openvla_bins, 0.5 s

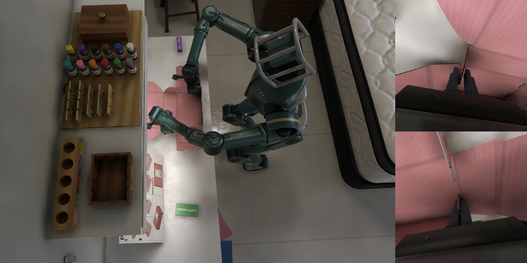R -24 -222 1670, 8 35 93, -5 -93 35, 2. L -121 -16 1575, 33 31 89, -5 -94 34, 14. Base. Camera 1514, 1 -35 -93

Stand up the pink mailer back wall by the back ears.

128 128 128 128 128 128 8 131 127 128 129 153 119 12 128 128 128
